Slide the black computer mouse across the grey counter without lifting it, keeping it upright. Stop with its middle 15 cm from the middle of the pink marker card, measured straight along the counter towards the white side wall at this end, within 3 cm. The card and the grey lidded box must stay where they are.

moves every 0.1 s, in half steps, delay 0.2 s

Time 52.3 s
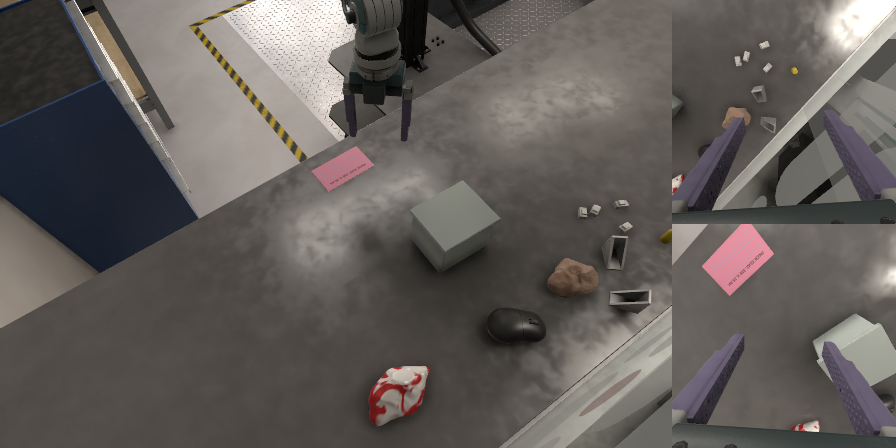C557 R504649386500600500598500480080e488585439 L632625355500600500598500480080e680562383

hold
R505496490499496498500 L500498500
R513488478496488498500 L500496500
R529476457490476495500 L501490502
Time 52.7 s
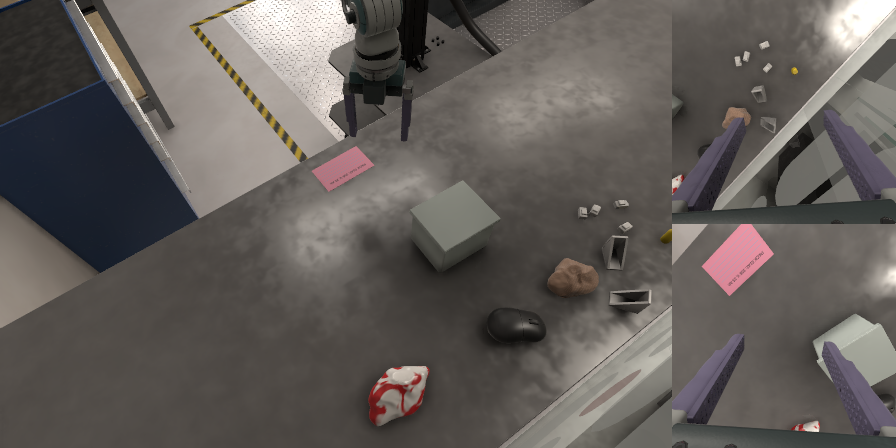C557 R504649386500600500598500480080e488585439 L632625355500600500598500480080e680562383

R543464434486464493500 L501486504
R555454416484456490500 L501480504
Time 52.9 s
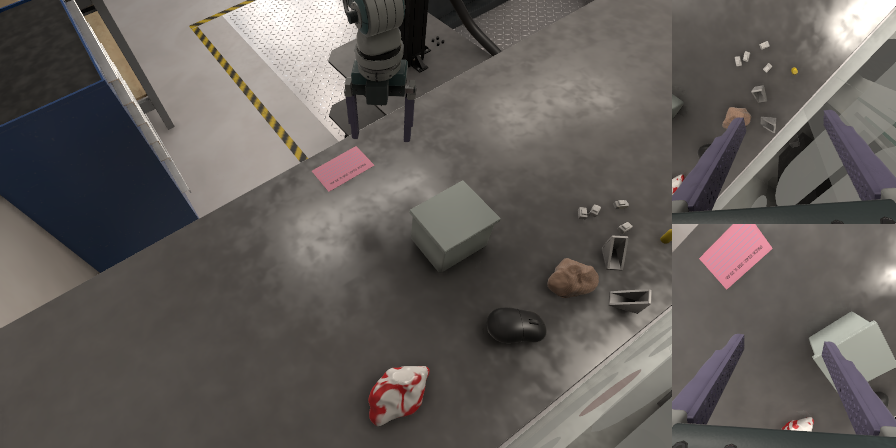C557 R506647383501600498599499485080e488585438 L633624355500600500598500480080e681562383

R563448404481450490500 L501476507
R567446400480446489500 L501474507
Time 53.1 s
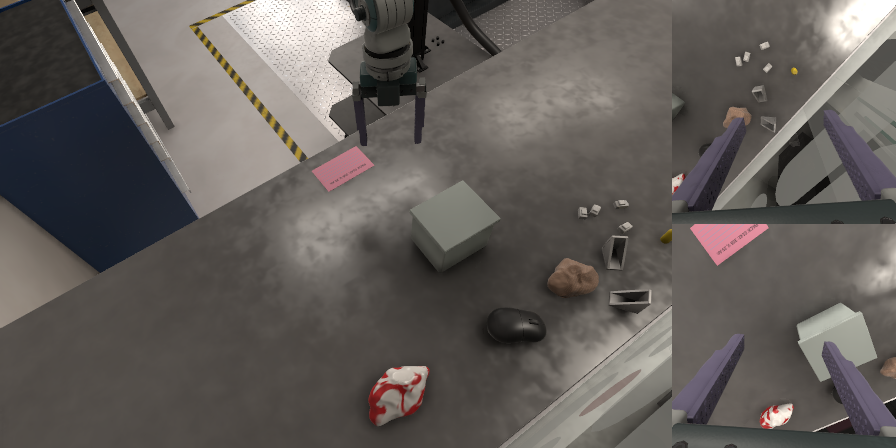C557 R512642374505600492600495503080e489587430 L633622355500600500598500480080e681561383

R569448399480444489500 L501470507
R567448400480446489500 L501468507
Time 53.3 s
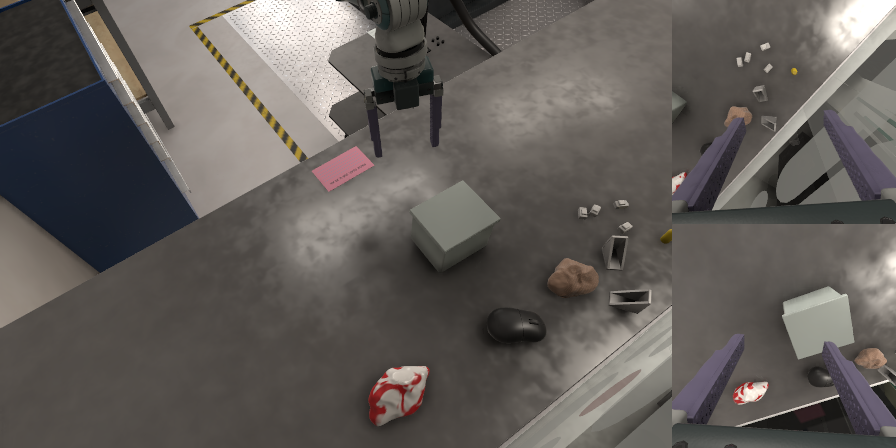C557 R518637364510599487597492521080e491588422 L633620356500600500598500480080e681560383

R567448400480446489500 L502468509
R569450399478446487500 L502468509
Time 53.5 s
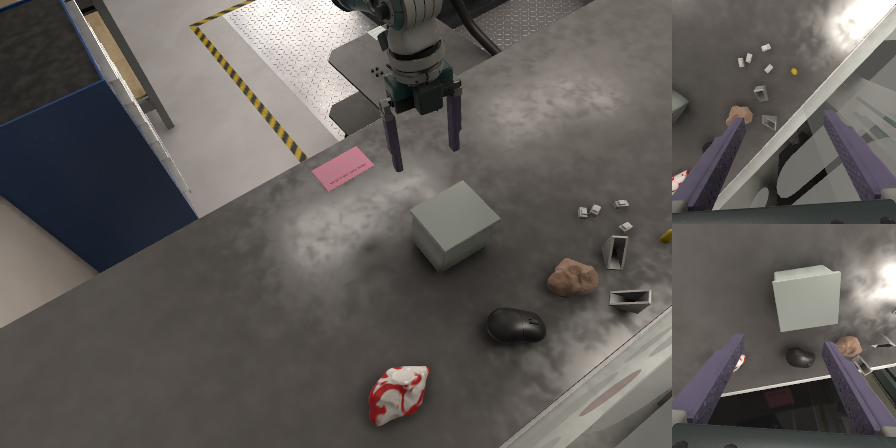C557 R525632354517597483591491540080e493588413 L633616357500600500598500480080e682559383

R570452400478446487500 L502468509
R571452399478446487500 L501468507
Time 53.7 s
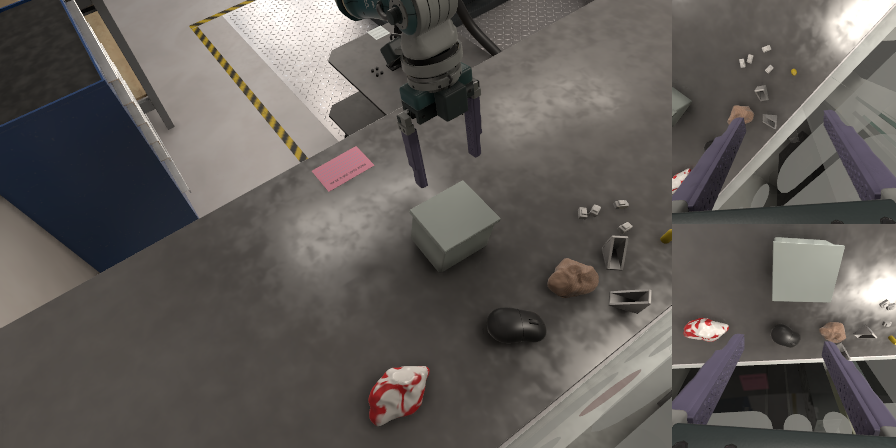C557 R531627344524595481582491557080e496587404 L633613358500600500598500480080e682557383

R570452400478446490500 L501472507
R565456404478450490500 L502476506
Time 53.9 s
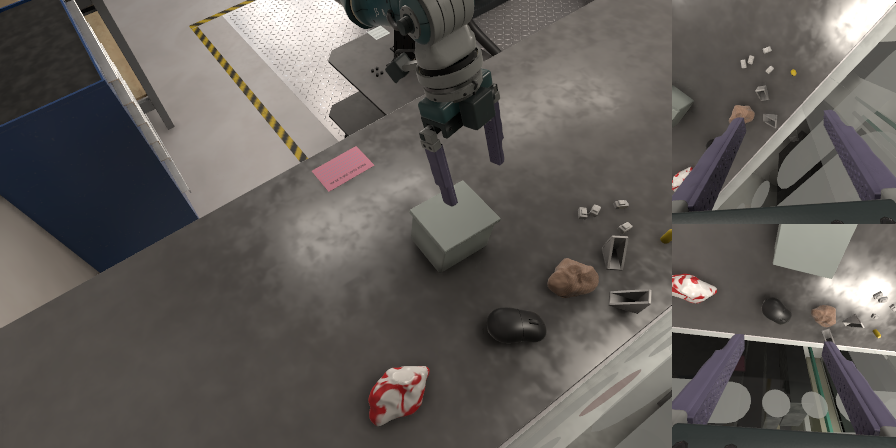C557 R538622334532593480570492571080e501584396 L633610359500600500598500480080e683556383

R559462415481456490500 L502480506
R546472434485466492500 L501484504
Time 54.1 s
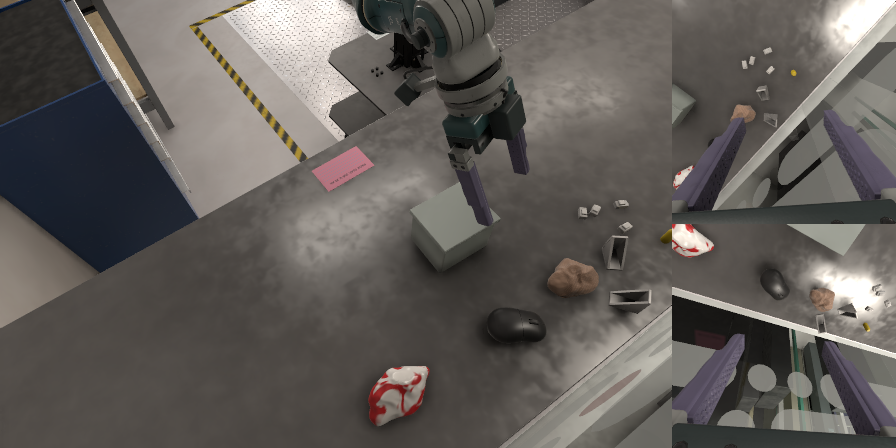C557 R545618324539590480555495583080e506579388 L633607359500600500598500480080e683555384

R532480454489476494500 L500488503
R515490474493488498500 L498494501
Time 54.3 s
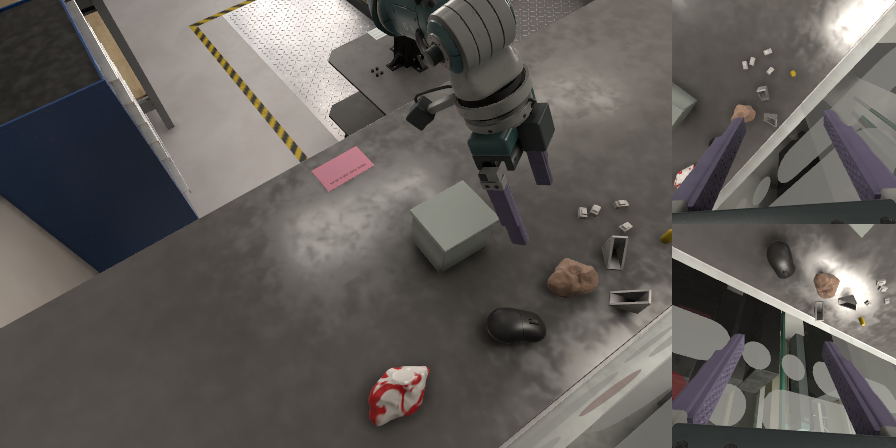C557 R550614318544588481544498590080e511575382 L634606360500600500598500480080e683554384

hold
hold
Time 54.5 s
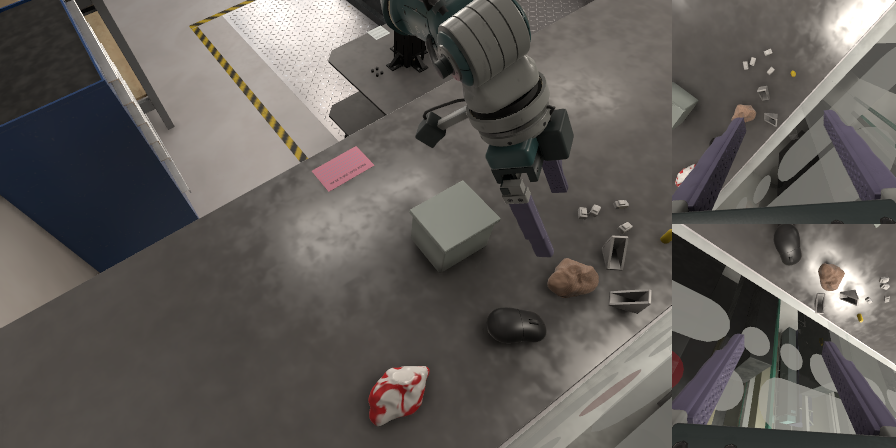C557 R552613315546587481539499592080e512573380 L634605360500600500598500480080e683554384

R500502500
hold
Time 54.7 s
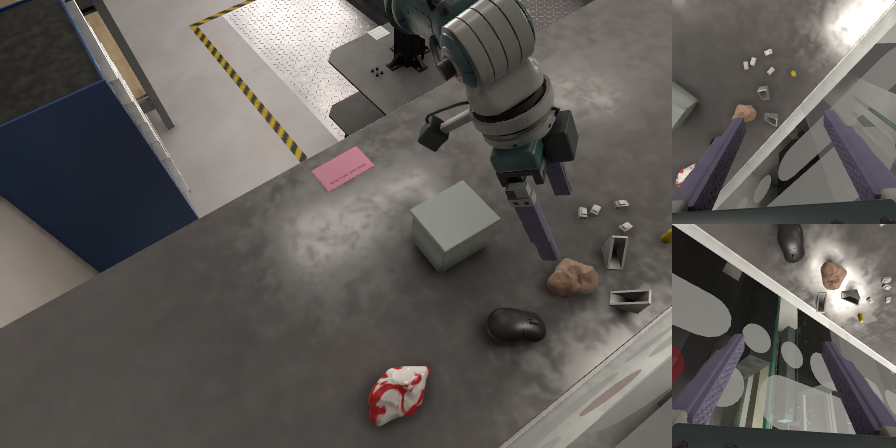C557 R552613314546587481538500592080e513572379 L633605360500600500598500480080e683554383

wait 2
R500502500 L500502500
R500508500e502508499 L500508500e500508500
R500518500e502518499 L500518500e500518500
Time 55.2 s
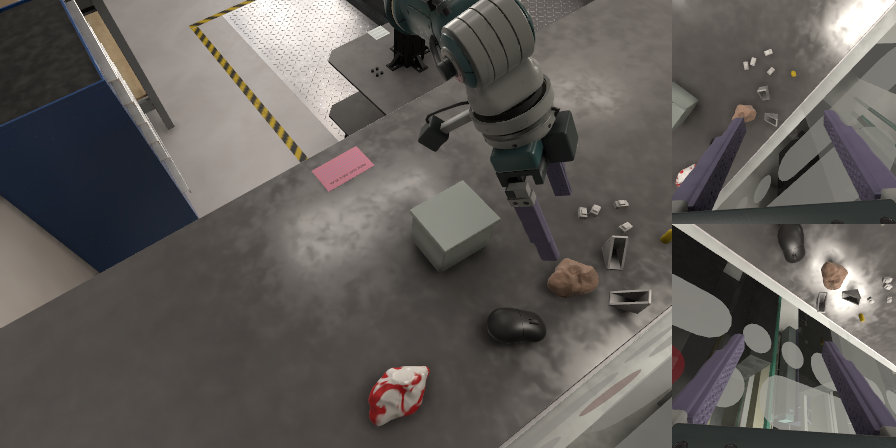C557 R552613314546587480539500592080e513572379 L633605360500600500598500480080e683554383

R500528500e502530499 L500528500e500528500
R500538500e500538500 L500536500e500536500
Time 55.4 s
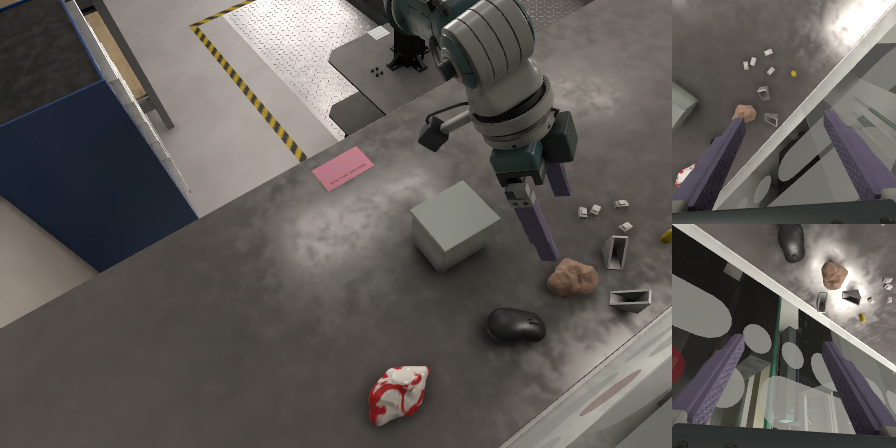C557 R552614314546587480539500592080e513573379 L633606360500600500598500480080e683555383

R500546500e500544500 L500544500e501542502
R498554501e501548502 L500552500e501546502
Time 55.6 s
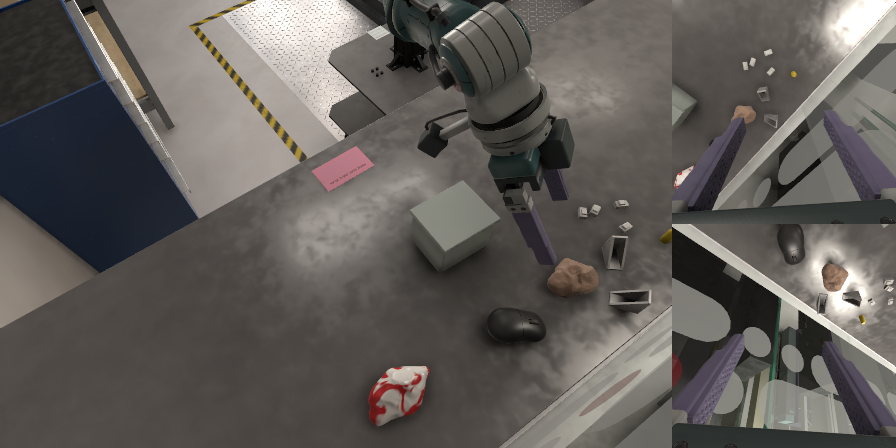C557 R552616314546587480539500592080e514575379 L633608360500600500598500480080e683557383

R500552500e501546502 L500552500e501544502
R500550500e500544500 L500550500e501544502
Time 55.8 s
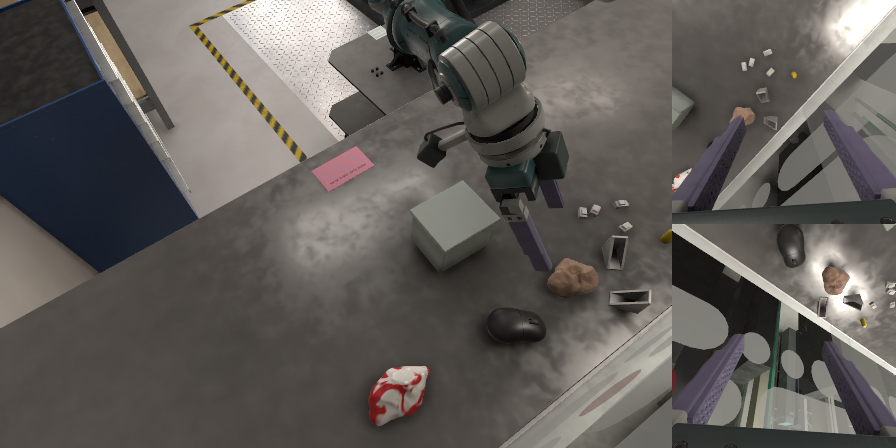C557 R552621314546587481539500592080e514580379 L633612360500600500598500480080e683561383

R500546500e500544500 L500546500e501544502
R500540500e500542500 L500542500e500542500
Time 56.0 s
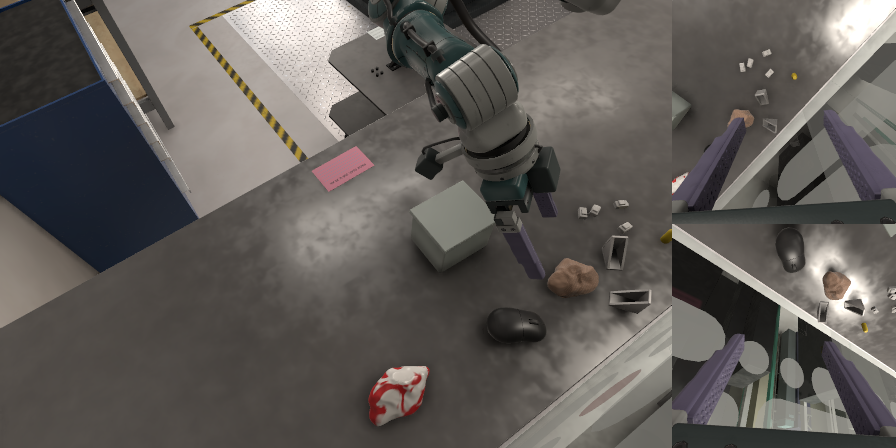C557 R552626314546587481539500592080e514584380 L633618360500600500598500480080e683566384

R500538500e502540499 L500538500e500542500
R500538500e500540497 L500538500e500540500
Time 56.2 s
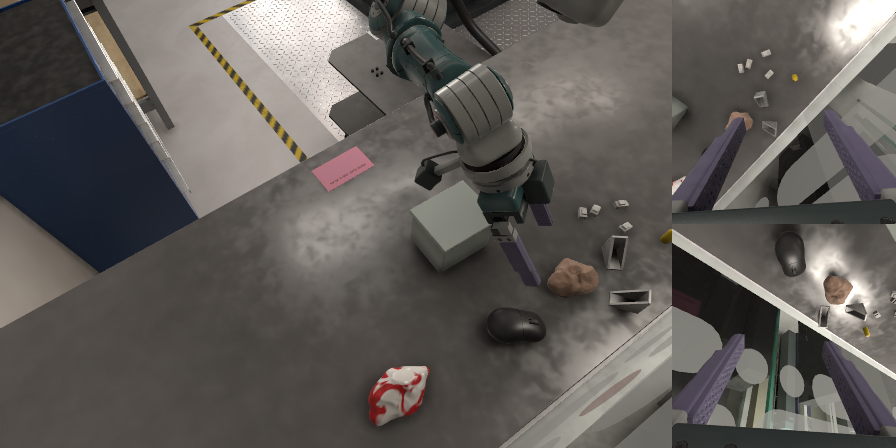C557 R552631314546587481539500592080e514589380 L633623360500600500598500480080e683570384

R500544500e500542500 L500544500e500542500
R500540500e499540498 L500540500e500542500
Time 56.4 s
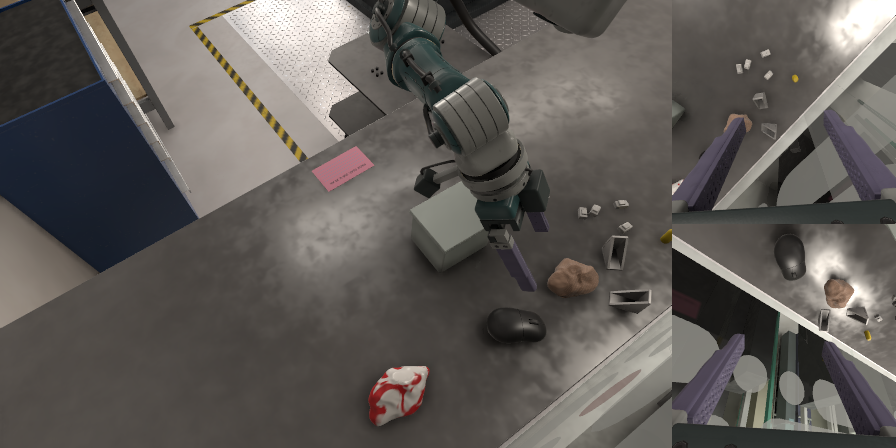C557 R552635314546587481539500592080e514593380 L633626360500600500598500480080e683574384

R500540500e499540498 L500540500e500542500
R499542498e500542500 L500542500e500542500
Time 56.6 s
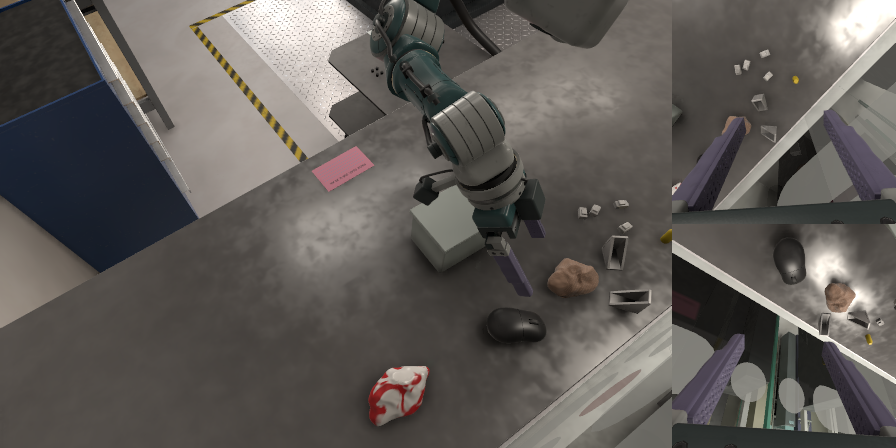C557 R552640314546587481539500592080e514599380 L633632360500600500598500480080e683580384

R500542500e502544499 L500542500e500542500
R500544500e500544500 L500544500e500544500
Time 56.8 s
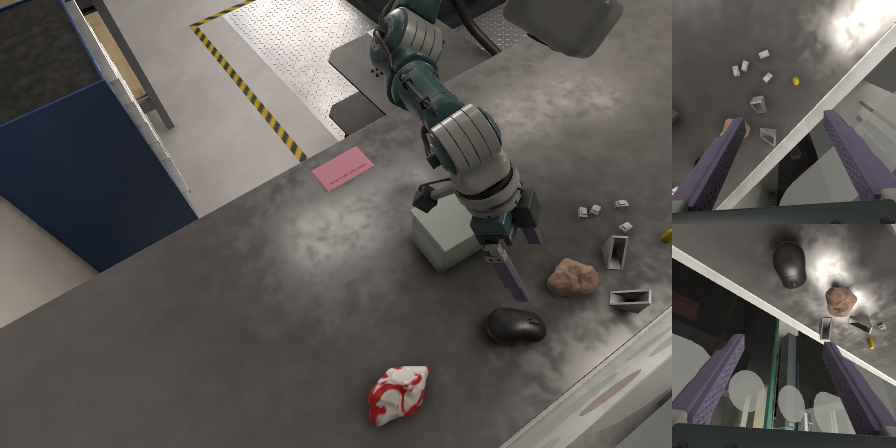C557 R552644314546587481539500592080e514603380 L633635360500600500598500480080e683584384

R500544500e500544500 L500544500e500544500
R500544500e500544500 L500544500e500544500
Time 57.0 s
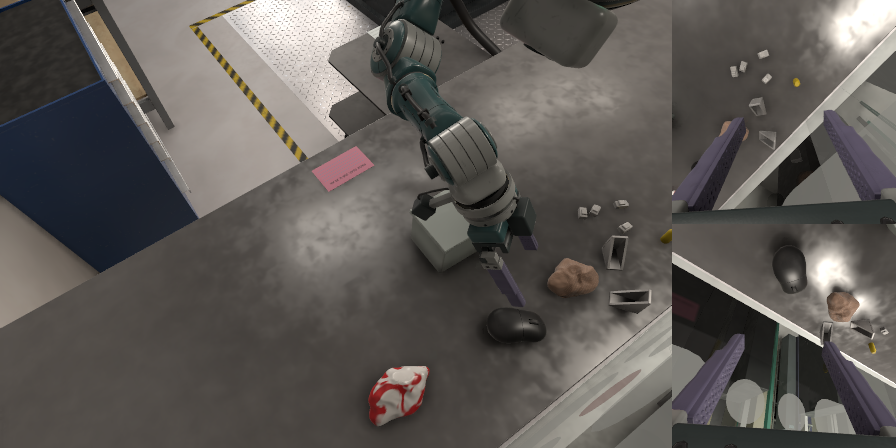C557 R552648314546587481539500592080e514607380 L633640360500600500598500480080e683589384

R500542500e500544500 L500542500e500544500
R500544500e500544500 L500544500e500544500
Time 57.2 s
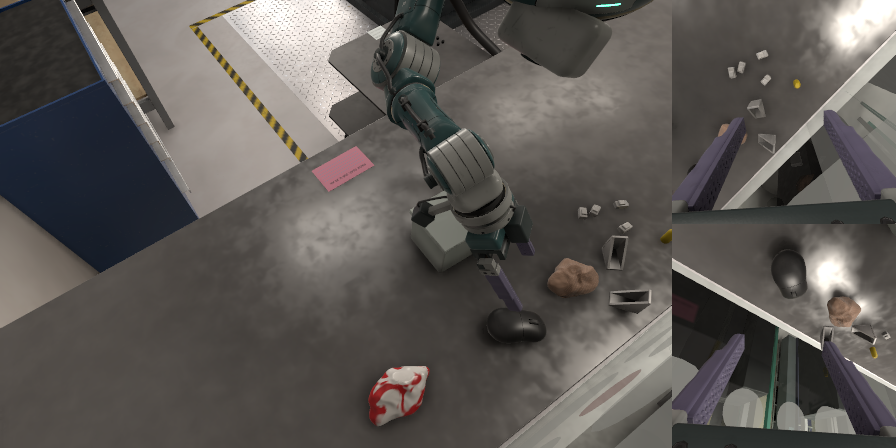C557 R552652314546587481539500592080e514609380 L633643360500600500598500480080e683591384

R500542500e500542500 L500544500e500542500
R500540500e500542500 L500542500e500542500
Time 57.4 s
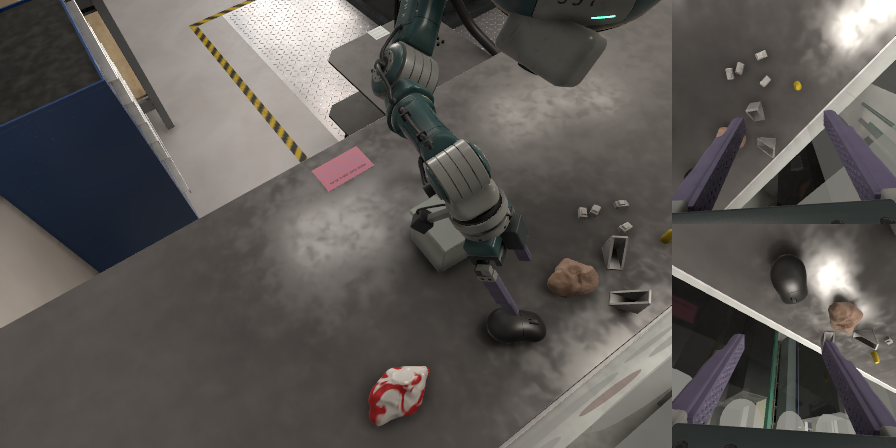C557 R552656314546587481539500592080e514614380 L633647360500600500598500480080e683595384

R500542500e500542500 L500542500e500542500
R500544500e500542500 L500542500e500542500
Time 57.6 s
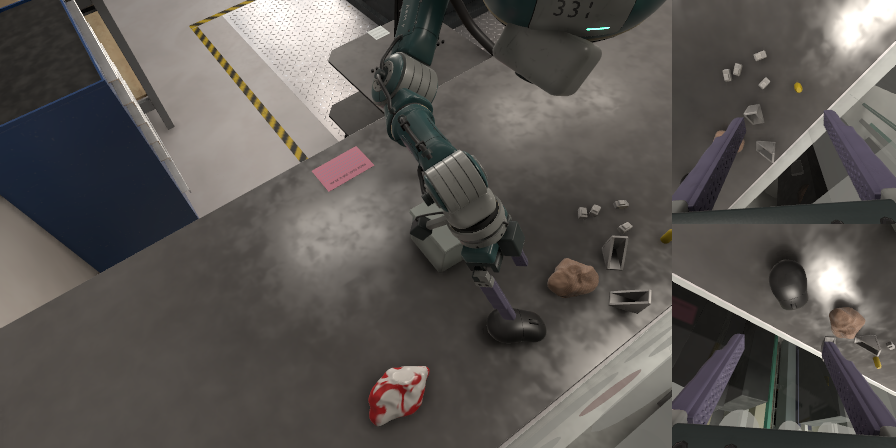C557 R552661314546587480539500592080e514620380 L633653360500600500598500480080e683601384

R500542500e500540500 L500540500e500540500
R500538500e500540500 L500538500e500540500
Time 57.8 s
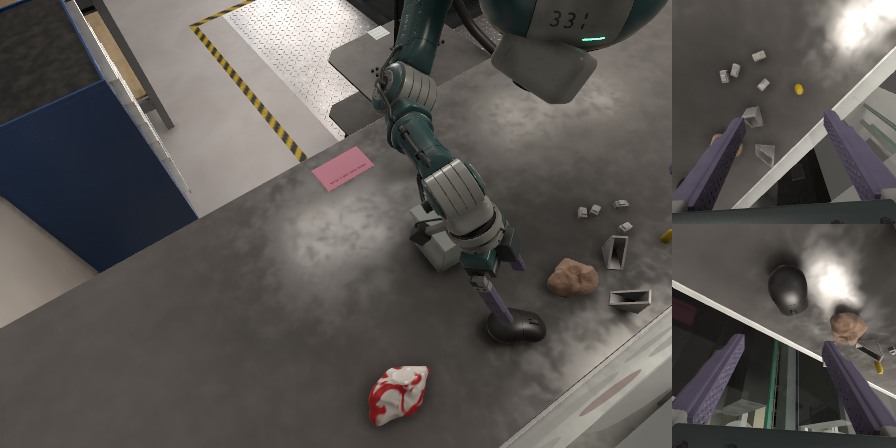C557 R552664314546587480539500592080e514622380 L633656360500600500598500480080e683604384

R500540500e500542500 L500540500e500542500
R500542500e500542500 L500542500e500542500
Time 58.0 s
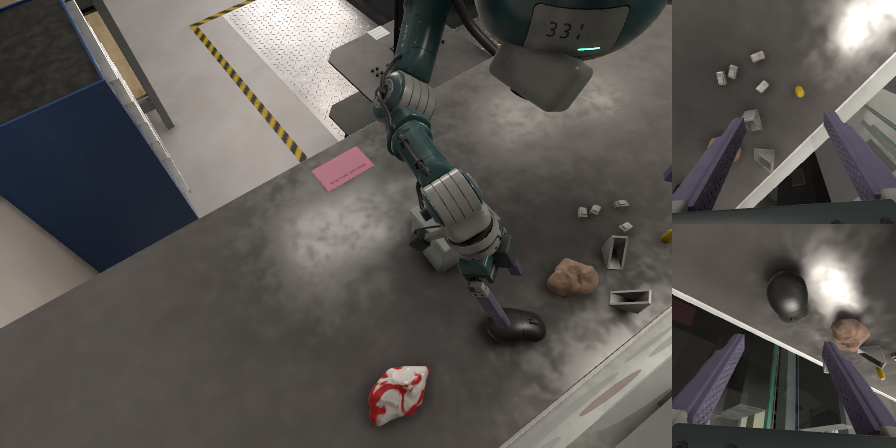C557 R552669314546587481539500592080e514628380 L633661360500600500598500480080e683610384

R500542500e500542500 L500542500e500542500
R500542500e500542500 L500542500e500542500
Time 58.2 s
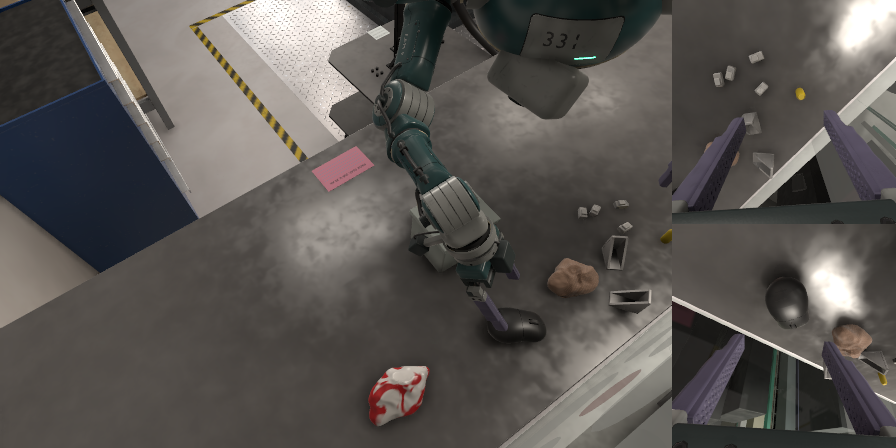C557 R552673314546587480539500592080e514632380 L633665360500600500598500480080e683614384

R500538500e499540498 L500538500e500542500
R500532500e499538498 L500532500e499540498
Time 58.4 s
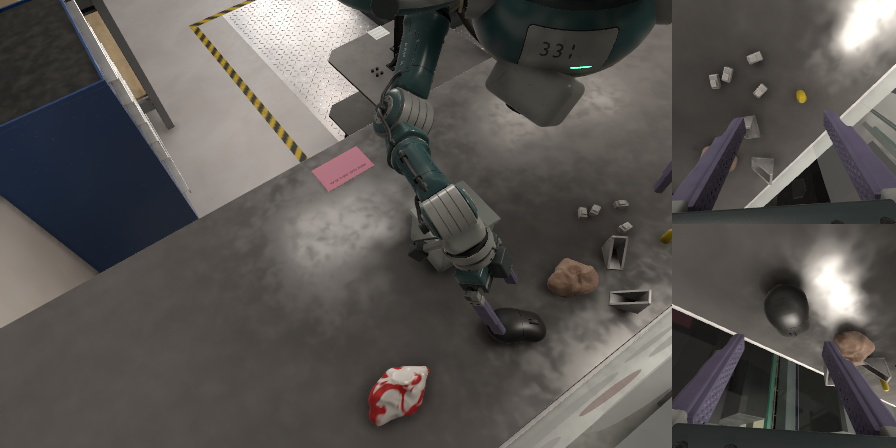C557 R552676314546587480539500592080e514634380 L633668360500600500598500480080e683616384

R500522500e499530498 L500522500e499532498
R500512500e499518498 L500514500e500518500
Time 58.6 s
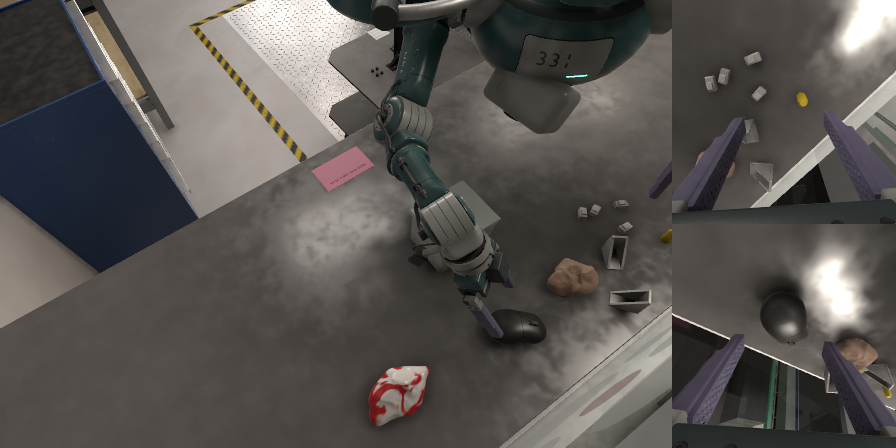C557 R552680314546587481539500592080e514638380 L633672360500600500598500480080e683620384

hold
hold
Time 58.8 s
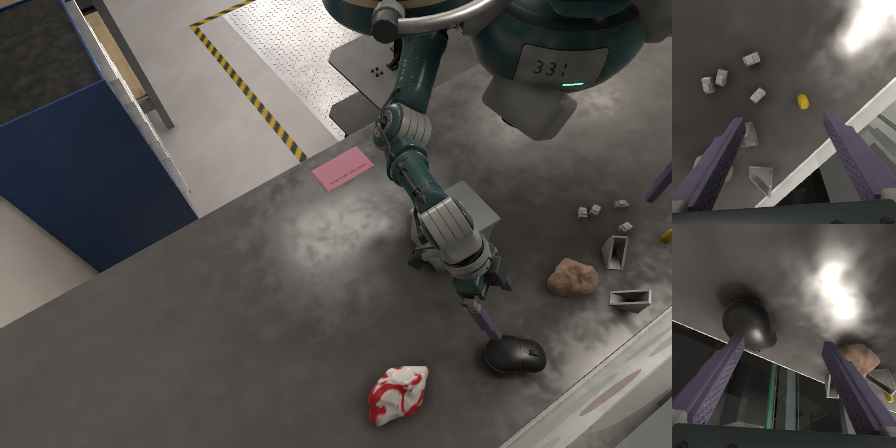C557 R552683314546587480539500592080e513642379 L633674360500600500598500480080e683624383

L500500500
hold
